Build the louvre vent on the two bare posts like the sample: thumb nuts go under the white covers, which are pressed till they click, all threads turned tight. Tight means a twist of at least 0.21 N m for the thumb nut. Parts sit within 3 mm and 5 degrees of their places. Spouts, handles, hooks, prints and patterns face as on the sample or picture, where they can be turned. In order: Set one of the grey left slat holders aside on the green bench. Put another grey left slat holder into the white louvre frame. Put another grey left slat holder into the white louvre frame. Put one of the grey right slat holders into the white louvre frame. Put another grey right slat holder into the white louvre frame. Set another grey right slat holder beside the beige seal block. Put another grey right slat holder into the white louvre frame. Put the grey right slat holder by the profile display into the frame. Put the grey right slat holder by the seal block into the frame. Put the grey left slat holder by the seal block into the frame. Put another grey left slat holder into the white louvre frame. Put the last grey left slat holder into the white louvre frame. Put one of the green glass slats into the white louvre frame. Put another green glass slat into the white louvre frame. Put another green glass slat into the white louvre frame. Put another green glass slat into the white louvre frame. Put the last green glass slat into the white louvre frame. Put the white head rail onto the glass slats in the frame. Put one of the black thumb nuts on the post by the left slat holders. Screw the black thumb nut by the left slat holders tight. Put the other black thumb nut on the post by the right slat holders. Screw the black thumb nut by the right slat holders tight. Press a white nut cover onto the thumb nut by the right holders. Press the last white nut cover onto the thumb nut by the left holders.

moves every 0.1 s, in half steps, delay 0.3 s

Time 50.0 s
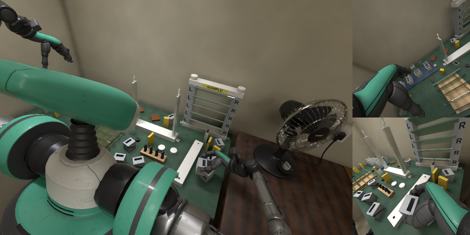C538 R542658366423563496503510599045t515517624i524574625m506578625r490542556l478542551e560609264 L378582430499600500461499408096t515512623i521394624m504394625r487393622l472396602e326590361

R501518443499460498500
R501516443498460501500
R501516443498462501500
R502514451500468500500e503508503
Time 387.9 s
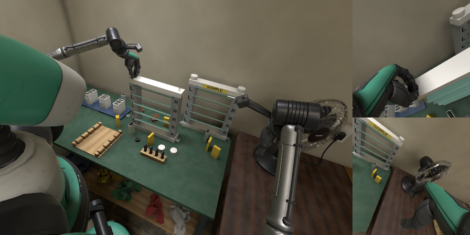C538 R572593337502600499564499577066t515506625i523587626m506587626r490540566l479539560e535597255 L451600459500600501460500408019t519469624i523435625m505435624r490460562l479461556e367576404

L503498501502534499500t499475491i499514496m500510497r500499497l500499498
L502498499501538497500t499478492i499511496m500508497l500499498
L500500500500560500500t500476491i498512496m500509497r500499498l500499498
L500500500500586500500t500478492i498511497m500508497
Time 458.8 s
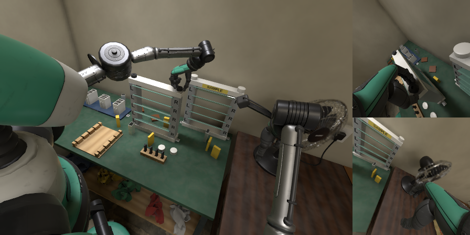C538 R572593337502600499564499577066t515506625i523587626m506587626r490540566l479539560e535597255 L512599433500600501581500442028t515475624i524433626m506431626r491460566l479461560e454557386

L497500499500596500500t500479493i498510496m500508496r500500497
L497498499500600500500t501474490i498514495m499511495l501500497e405484543
L497498499500600500500t500475492i498513496r500500497
L497498499499600498500t500474491i498514496m500512496r500500497l501499497
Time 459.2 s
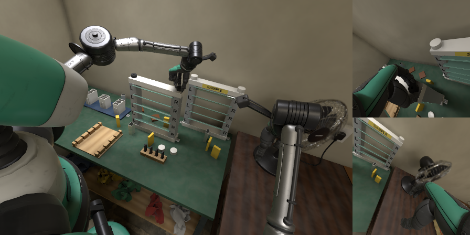C538 R572593337502600499564499577066t515506625i523587626m506587626r490540566l479539560e535598255 L511599433500600500537500407022t517472624i524435626m506434625r490460565l479461559e438549396

L496498499499602498500t500475492e412524534
L496498499501602497500t500478492i498513496m500511496r500500497l500500498
L498498501502600499500t500483494i498511496m499509496l500500498
L498498501500600500500t499487496i498509497m499508497r500499497l500500498
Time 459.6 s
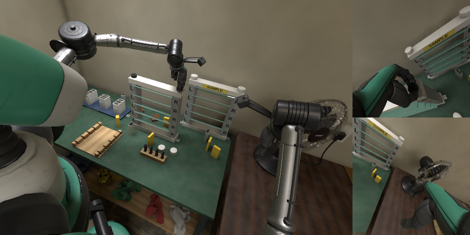C538 R572593337502600499564499577066t515506625i523587626m506587626r490540566l479539560e535597255 L511600433500600500465500406020t516470624i524436625m506434625r490460561l479460555e419549404

L498496501499600498500t499490497i499507498m500506498l500499498e477534513
L498496501499600498500t500490497l500499498
L499496503501600497500r499499499
L499496503499600498500t500488497r499499499l500499499
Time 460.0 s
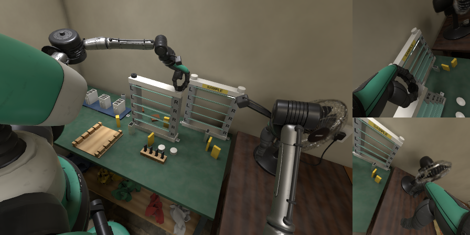C538 R572593337502600499564499577066t515506625i523587626m506587626r490540566l479539560e535597255 L511600433499600500411499455021t515471624i524436625m506434625r491460558l479460553e406556409

L499496503499600498500t500486496i498508498m500507497r499499499
L500496500499592498500t500485496m500508497r500498499e589510487
L500496500502580499500
L500496500502552499500
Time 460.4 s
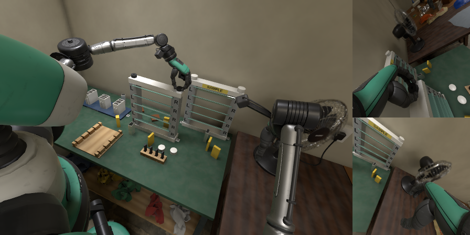C538 R572593337502600499564499577066t515506625i523587626m506587626r490540566l479539560e535597255 L511600433499600500404499526022t515471624i524436625m506434625r490459557l478459551e410563411

L501496497500522500500t500486496m500507497
hold
Lt499487497i499507498m500506498
Lt499489497i499506498m500505498
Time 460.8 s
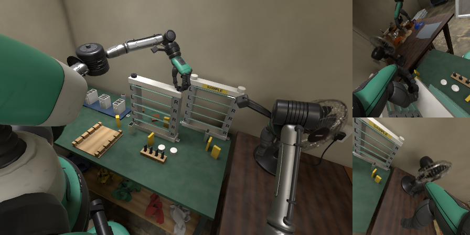C538 R572593337502600499564499577066t515506625i523587626m506587626r490540566l479539560e535597255 L511600433500600500427500568021t516472624i524436626m506435625r490457556l478458551e426565407

L500496500500490500500t500495499i500503499m500502499
L500496500500476500500t500500499i500499500m500499500
L500496500500450500500t500501500
Re501500502 L500498500498422501500t500501500i499498500m500498500e415486518
